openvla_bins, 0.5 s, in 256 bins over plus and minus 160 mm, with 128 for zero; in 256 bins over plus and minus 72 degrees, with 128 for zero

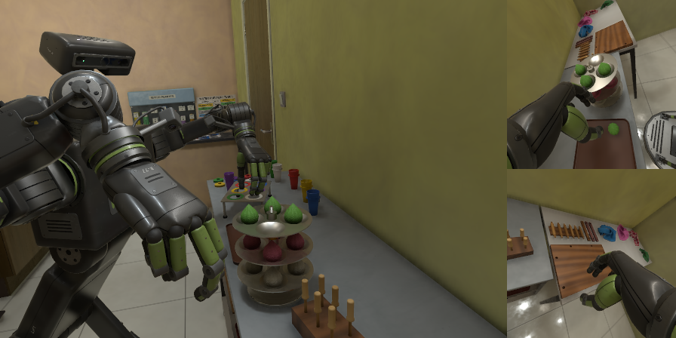R -77 124 364, 7 96 26, 84 9 -54, 43, tips 15 17 125, 24 76 125, 6 76 125, -10 40 66, -22 39 59. L -14 51 863, -8 98 15, -55 -17 82, 50, tips 15 -14 124, 24 -79 125, 7 -79 126, -9 -40 66, -21 -39 60. Base. Camera 479, -7 -97 -25

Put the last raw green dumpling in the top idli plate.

128 128 128 128 128 128 116 128 128 128 128 128 128 128 128 128 128 128 128 128 128 128 132 210 151 127 136 133 134 128 128 128 128 128 128 128 128 128 128 128 128 128 128 128 128 128 128
